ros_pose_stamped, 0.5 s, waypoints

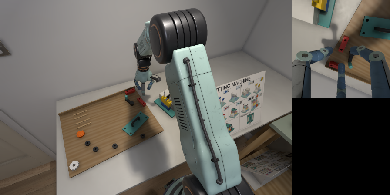R 503 -201 132, 0 -1 -100, 19 98 -1, 44, tips 0 -30 146, 26 15 147, -25 15 146. Base. Head -39 48. Camera 34 161 722, 52 -42 -74, -63 -78 0
pose: {position: {x: 0.5025, y: -0.2013, z: 0.1323}, orientation: {x: -0.097, y: -0.995, z: 0.003, w: 0.002}}
gripper: {position: 0.0437}
thumb: {thumb_x: 0.0000, thumb_y: -0.0299, thumb_z: 0.1465}
index: {index_x: 0.0261, index_y: 0.0152, index_z: 0.1467}
middle: {middle_x: -0.0252, middle_y: 0.0152, middle_z: 0.1462}
base: {forward: 0.0000, left: 0.0000, turn_left: 0.000}
head: {pan: -0.680, tilt: 0.838}

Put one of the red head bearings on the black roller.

pose: {position: {x: 0.5148, y: -0.1823, z: 0.0398}, orientation: {x: -0.011, y: -1.000, z: 0.000, w: 0.002}}
thumb: {thumb_x: 0.0000, thumb_y: -0.0295, thumb_z: 0.1466}
index: {index_x: 0.0264, index_y: 0.0150, index_z: 0.1462}
middle: {middle_x: -0.0255, middle_y: 0.0154, middle_z: 0.1463}
base: {forward: -0.0002, left: 0.0000, turn_left: 0.000}
head: {pan: -0.678, tilt: 0.838}
